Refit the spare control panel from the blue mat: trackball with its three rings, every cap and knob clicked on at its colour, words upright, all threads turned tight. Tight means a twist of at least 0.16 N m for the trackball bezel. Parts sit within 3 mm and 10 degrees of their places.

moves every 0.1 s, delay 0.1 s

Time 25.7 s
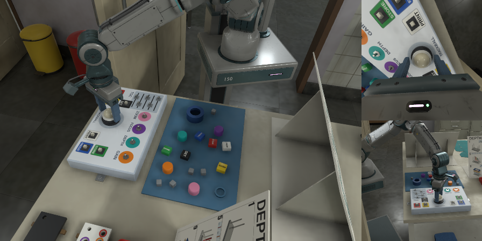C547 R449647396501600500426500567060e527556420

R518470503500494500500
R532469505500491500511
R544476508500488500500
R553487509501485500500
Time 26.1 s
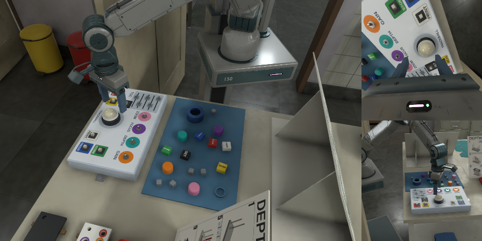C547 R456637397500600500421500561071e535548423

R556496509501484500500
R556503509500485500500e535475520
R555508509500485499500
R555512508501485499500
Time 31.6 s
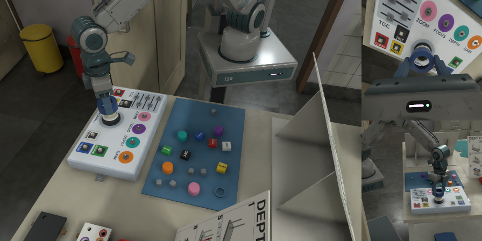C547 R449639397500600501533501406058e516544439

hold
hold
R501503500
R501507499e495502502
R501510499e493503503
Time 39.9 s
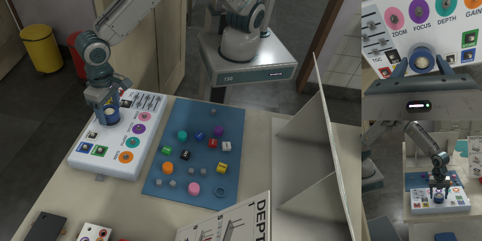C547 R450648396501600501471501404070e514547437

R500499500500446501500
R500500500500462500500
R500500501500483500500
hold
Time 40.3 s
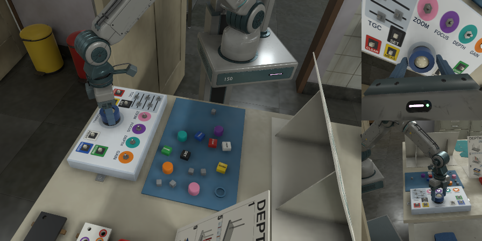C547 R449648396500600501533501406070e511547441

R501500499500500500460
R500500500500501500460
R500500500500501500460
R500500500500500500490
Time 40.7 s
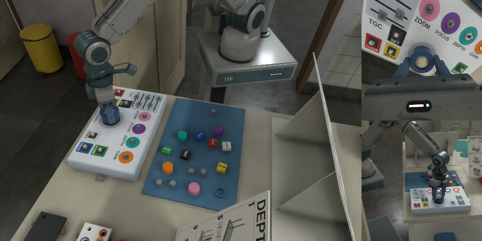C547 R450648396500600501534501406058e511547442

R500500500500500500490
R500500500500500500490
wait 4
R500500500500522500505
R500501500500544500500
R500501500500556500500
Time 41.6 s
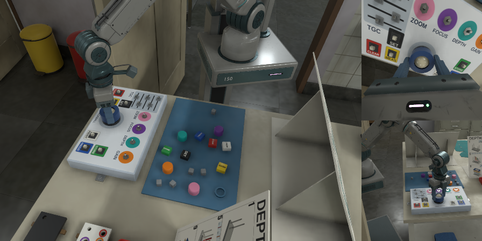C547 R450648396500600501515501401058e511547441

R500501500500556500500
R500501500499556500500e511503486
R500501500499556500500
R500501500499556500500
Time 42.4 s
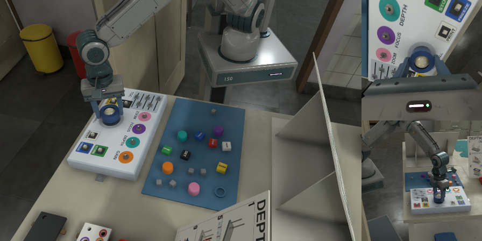C547 R450648396501600499401501488058e519549431

R500501499500556500500
R500501499500556500500
R500501499499556500500
R500501499499556500500e510509485
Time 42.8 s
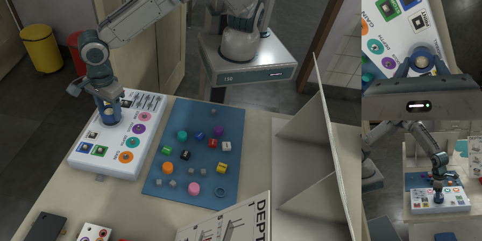C547 R450648396500600499422500563058e524552425

R500501499499556499500
R500501499499556499500
R500501499499556499500
R500501499499556500500e509513486
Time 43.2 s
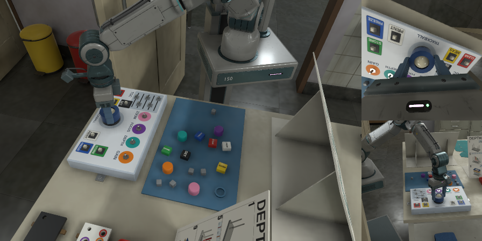C547 R449648396499600500491500600058e528556420

R500501499499556500500
R500501499499557500500
R500501499499557500500
R500501499499556500500e508514488
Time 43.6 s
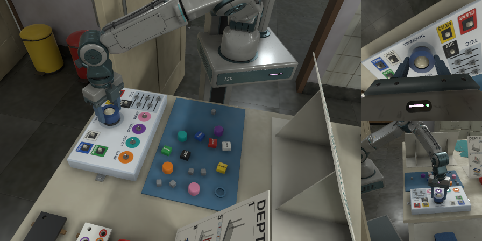C547 R449648396499600501565500576058e531561414

R500501499499556500500
R501501499499556501500
R501502499500556501500
R501502500500556501500e506516490
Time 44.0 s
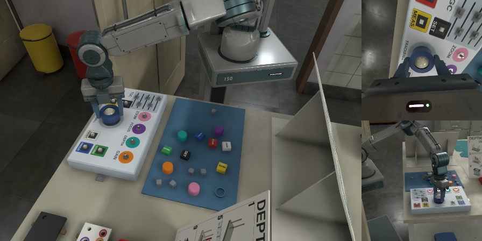C547 R449648396500600501600500506058e533566410

R501502500500553501500
R501502500500534501500
R501502500500514501500
hold
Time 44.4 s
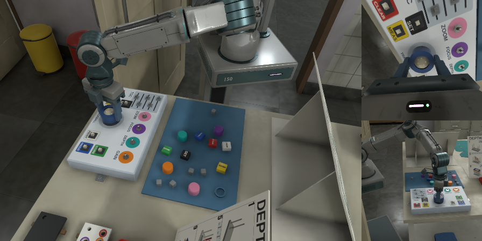C547 R449648396500600501586500449058e535571407

hold
R500500500500500500500
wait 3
R500500500500500500512
hold
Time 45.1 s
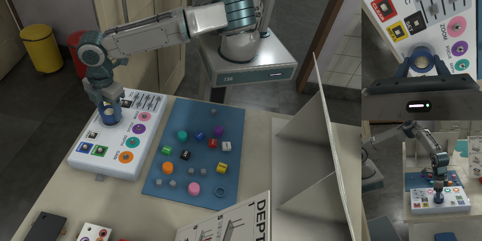C547 R449648396500600501585500447058e535571407

hold
R500500500
R500500500500498500500
R500500500500482500500
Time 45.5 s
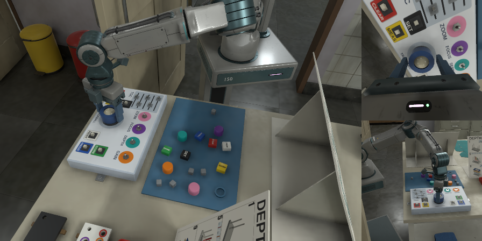C547 R449648396500600501585500447070e535571407

R500501500500461500500
R500501500500449501500
R501500500500446501500e498488507
R501499500501446500500
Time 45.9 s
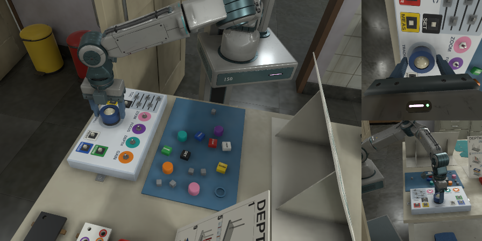C547 R449648396499600500600501499070e534568409

R500500500501445500500
R499500500500445500500
R500499500500446500500
R500499500500446500500e494489510
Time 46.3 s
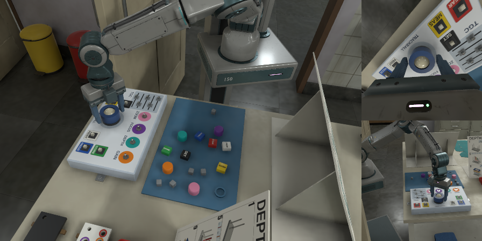C547 R449648396499600500572501570070e532562413

R500499500500446500500
R500500500500446500500
R500500500500446500500
R500500500500446501500
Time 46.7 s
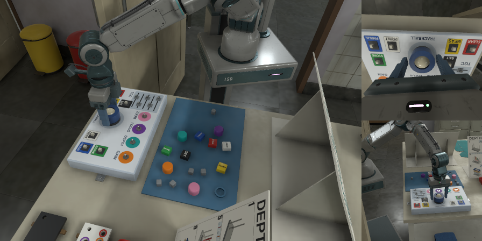C547 R450648396500600499503501600070e529558418

R500500500500446501500
R500499500500446500500e492492511
R500499500501446500500
R501500500501445500500
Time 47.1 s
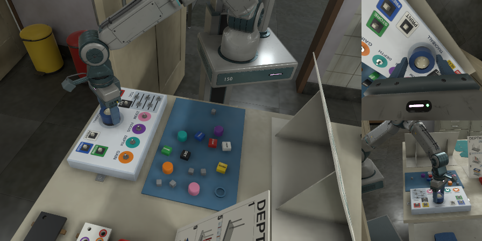C547 R449648396500600499433501574070e525553423

R500500501500446500500
R500500501500446500500
R500500500500446500500
R500499500500446501500
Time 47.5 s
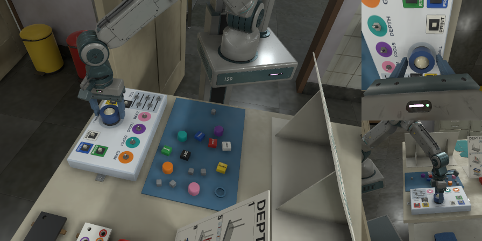C547 R450648396501600500400501505070e521550428

R500500500500447501500e493496510
R500500500500463500500
R500500500500484500500
R500499500500497500500
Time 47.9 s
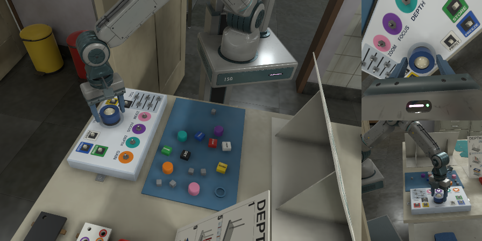C547 R450648396501600500415501447070e518549433

R501499500500500500460
R500500500500500500460
R500501500500500500490
R500501500500500500490
R500501500500500500490
hold
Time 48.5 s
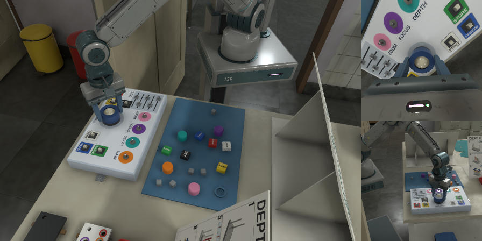C547 R450648396501600500416501446058e518549433

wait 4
R500501500500521500506
R500501500500541500500
R500501500500551500500
R500501500500552500500
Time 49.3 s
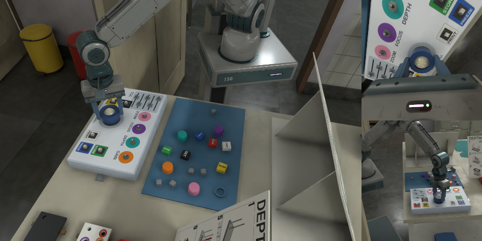C547 R450648396501600500402501479058e519549431

R500501500500553499500
R500501500499553499500e511508486
R501501500499552499500
R501501500500552499500
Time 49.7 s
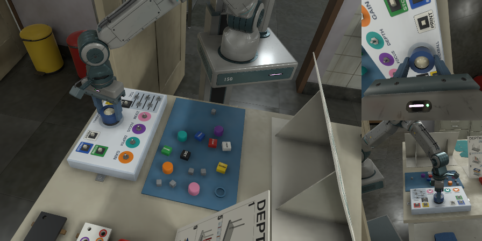C547 R449648396500600499414501551058e523552426

R501501500500552499500
R501501500500552499500
R501501500499552500500
R501501499499552500500
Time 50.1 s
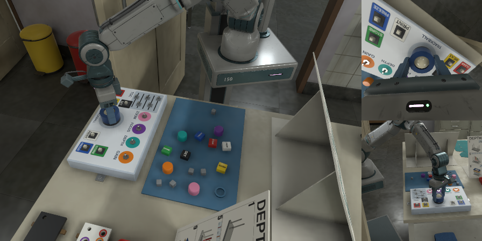C547 R449648396500600500470500595058e527555421

R501501499499552500500e509512486
R501501499499552499500
R501501499499552500506
R501501499499552500500
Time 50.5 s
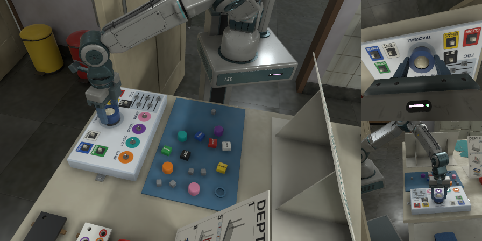C547 R450648396499600500541500591058e530559416

R500501499499549500500
R499501500498543500500e504511491
R498501502498537500500
R499501501499532500500
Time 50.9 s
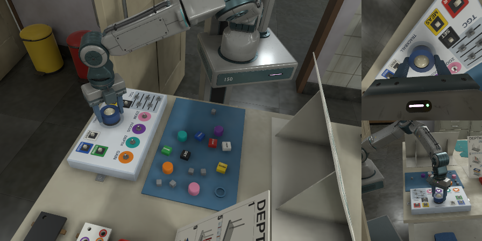C547 R450648396499600500587501550059e533563412

R499501502500527500500
R500500502500521500500
R500500500500513501500
hold
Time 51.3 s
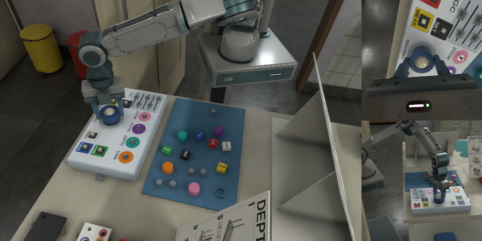C547 R449648396500600501598500519059e533566410

R500500500
hold
R500500501499501500511
hold
hold
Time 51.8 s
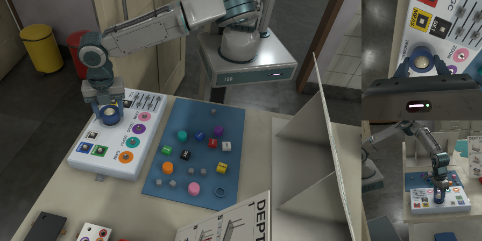C547 R449648396500600501599500517067e533566410

hold
R500499499
R500492500
R501483500500498500500
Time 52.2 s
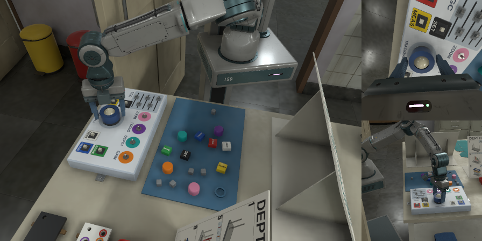C547 R449648396500600500599500516070e533566410

R506472499500493500500
R515466497501489500467e516482505
R532474492501484500500e529479504
R548489488501480499500e540479503
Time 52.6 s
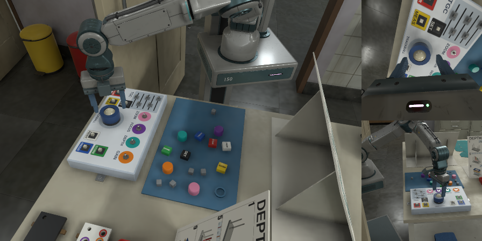C547 R452638396499600500597500524070e537561412

R557501487500477499500e544479505
R557505487500477499500e543481506
R557507487500477500500
R556508487501478500500
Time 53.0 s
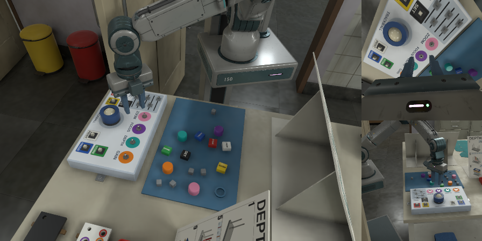C547 R473637391500600500585500553037e554552414

R557510487501478500500
R556511486500477499500
R556513486500477499500
R556513487500478499500e530493511
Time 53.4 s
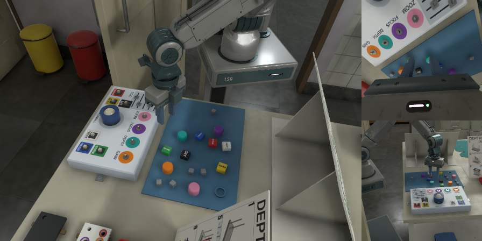C547 R496641385500600501564499577037e569546419

R556515487500478500500e530496510
R553516488500478500500
R545516490500480500500
R534515492500484499500
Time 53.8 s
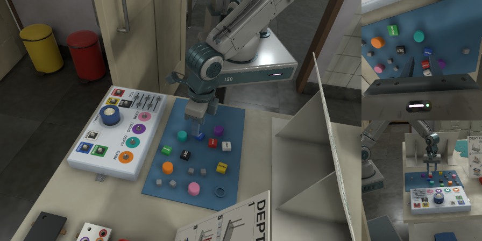C547 R519647380500600501536499593037e581543423

R521511495500490499500
R510508498500495500500
R504504499500498500500
hold
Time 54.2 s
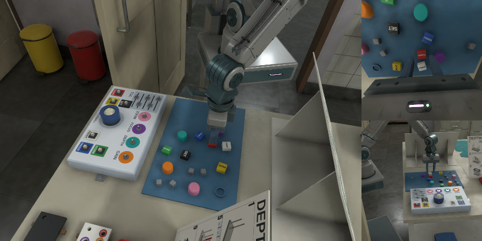C547 R529652377500600501521499598037e584544424

hold
hold
R498507501500498500500
R497515502499497500500
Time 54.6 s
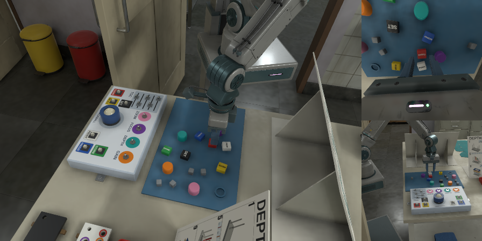C547 R529652377500600501520499598037e584544424

R497518501
R499516500500499500500
R500511500
R500507500
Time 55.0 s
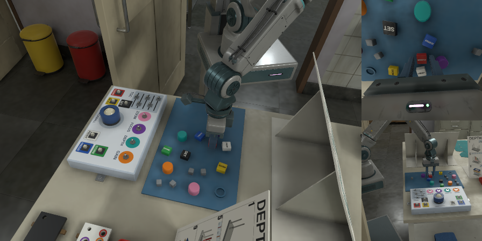C547 R528658378500600500517500599037e582546421

hold
hold
R500500500
R500500500500500500463
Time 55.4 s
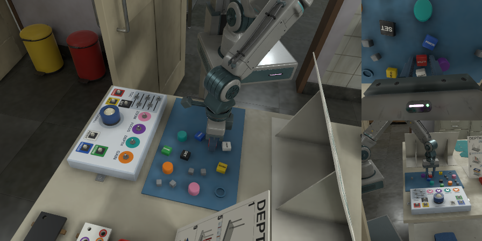C547 R528660378500600501517499599037e582547420

hold
hold
hold
hold
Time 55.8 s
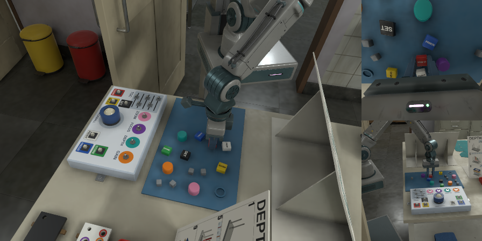C547 R528660378500600501517499599024e582547420

hold
R500493501
R497485503
R486478509
R474476516
R463478523500501500500e483488508
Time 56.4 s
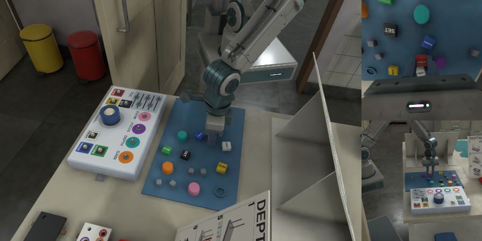C547 R526655379500600500517500599024e581544423

R458483527500502500500
R456487528
R455489529500501500500
R454491530500501500500
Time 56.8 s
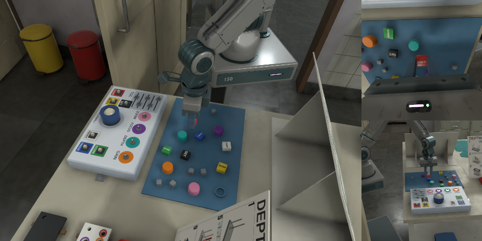C547 R510648389500600500518500598024e573539426

R454493529
R454495529501501500500
R454496529501502500500
R454497529e471505498
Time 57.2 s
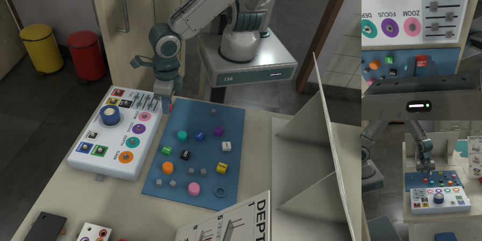C547 R492645401501600500520500598024e560538427

R454497529e470506498
R455498529500501501500
R454499530
R454501530500502500500
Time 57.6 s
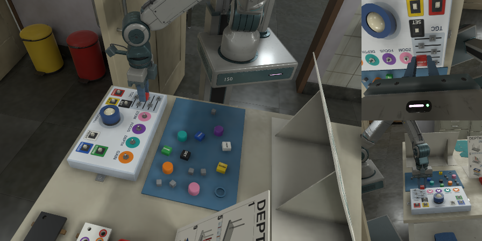C547 R473643413501600500522499598024e547540426

R455503529
R462505524
R471505518
R483505511500501501500
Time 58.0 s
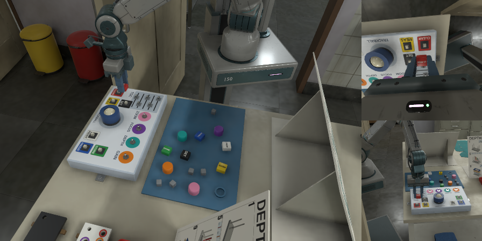C547 R455645425501600500523499597024e532545428

R491505506
R497503502
hold
R500500500
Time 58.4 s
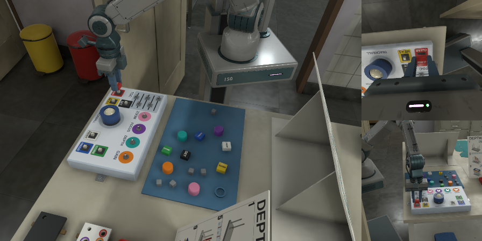C547 R450646428500600500524500597024e528547428

hold
hold
R502503500
R503506499
R502508499
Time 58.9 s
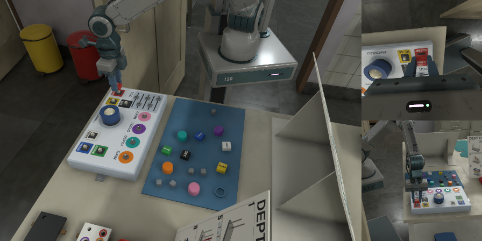C547 R451647428500600500524500597024e528547428

R501508499
R500508500
R500508500
R501509500
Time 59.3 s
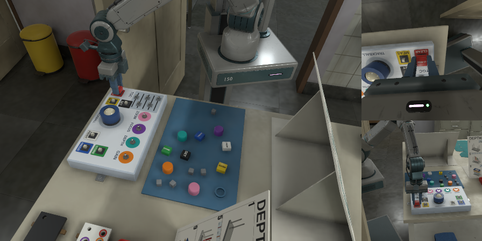C547 R451650428500600500524500597024e527548427

R501507500
R501506500
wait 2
R501502500
R501499500
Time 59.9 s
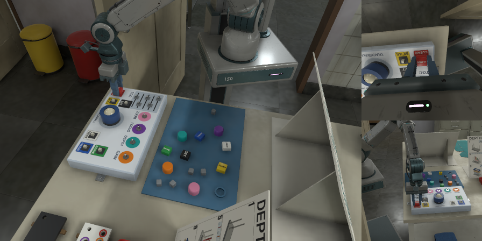C547 R451651428499600500524500597024e527548427

hold
hold
R501498500500500499510
hold
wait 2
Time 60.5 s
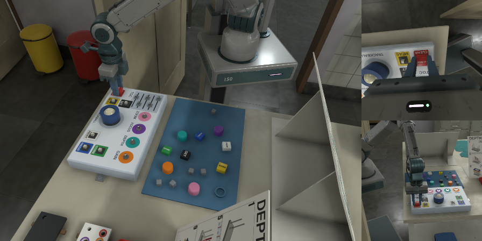C547 R451651428500600501524499597024e527548427

hold
hold
R500499500
R500493500e502500499
